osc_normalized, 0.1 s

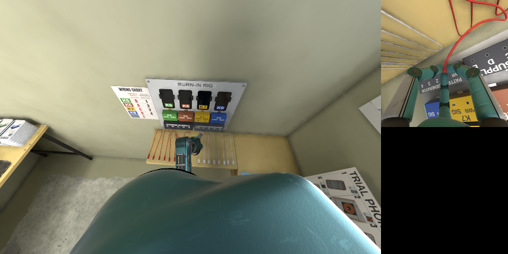R 407 -264 109, 55 -55 -63, 77 4 64, 9, tips 0 -12 151, 11 6 151, -12 7 151. Base. Head -30 57. Camera 90 -34 855, 47 -27 -84, -49 -87 0

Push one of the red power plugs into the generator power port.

[0.039, -0.032, -0.010, -0.071, 0.093, 0.183, 1.00, 0.000, 0.000, 0.000, 0.005, -0.007, 0.005, 0.000, 0.000, 0.000, 0.000, 0.000, 0.000, 0.000, 0.000]
